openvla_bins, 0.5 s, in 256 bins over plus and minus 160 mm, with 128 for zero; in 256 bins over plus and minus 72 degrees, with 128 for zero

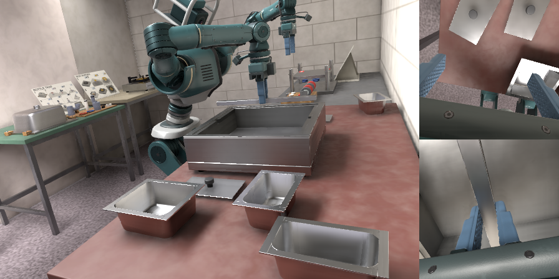R 176 -132 1027, 14 95 29, 41 -32 85, 19. L 368 -402 1433, 14 95 29, -40 32 -86, 110. Base. Camera 383, -14 -95 -29

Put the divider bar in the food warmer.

123 159 144 125 130 123 0 128 128 128 128 128 128 255 128 128 128
